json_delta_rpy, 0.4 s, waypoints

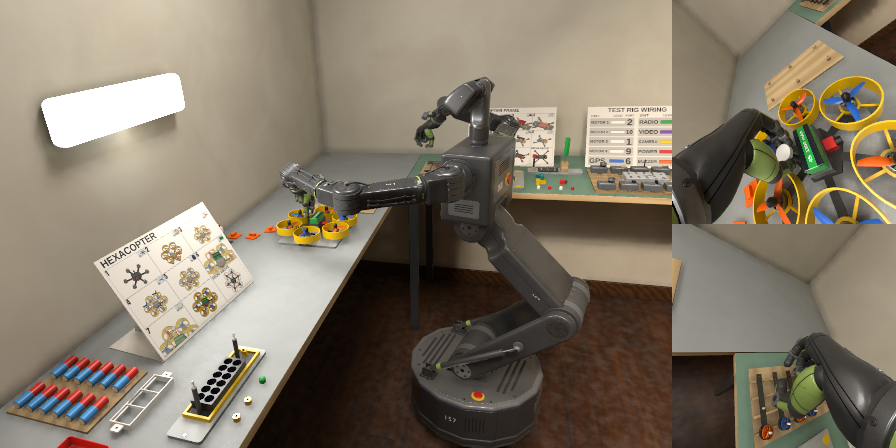R 398 -394 1009, 1 0 -100, 94 -34 1, 11, tips 17 29 106, 18 65 108, 6 44 74, -10 40 66, -21 39 59. L 593 238 904, 2 -3 -100, -36 93 -4, 19, tips 13 -28 124, 23 -59 124, 7 -64 125, -10 -43 56, -22 -41 51. Base. Camera -508 1590 1590, 54 -75 -39, -83 -56 -8

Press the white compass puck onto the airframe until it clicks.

{"right": {"position": {"x": 0.8, "y": 0.2, "z": -0.1}, "rotation": {"roll": -0.1, "pitch": 0.0, "yaw": 0.0}, "thumb": {"thumb_x": 0.0, "thumb_y": -0.2, "thumb_z": 0.0}, "index": {"index_x": -0.5, "index_y": -0.5, "index_z": -0.1}, "middle": {"middle_x": -0.1, "middle_y": 0.0, "middle_z": -0.6}, "ring": {"ring_x": 0.0, "ring_y": 0.0, "ring_z": -0.3}, "little": {"little_x": 0.2, "little_y": 0.0, "little_z": 0.1}}, "left": {"position": {"x": -0.7, "y": 1.2, "z": -7.4}, "rotation": {"roll": 0.2, "pitch": 0.6, "yaw": -0.1}, "grip": 0.04, "thumb": {"thumb_x": 6.0, "thumb_y": -32.0, "thumb_z": -12.0}, "index": {"index_x": -1.9, "index_y": 12.5, "index_z": -4.5}, "middle": {"middle_x": -1.9, "middle_y": 17.7, "middle_z": -7.9}, "ring": {"ring_x": -0.1, "ring_y": -0.2, "ring_z": -0.2}, "little": {"little_x": 0.5, "little_y": 0.4, "little_z": 0.5}}}
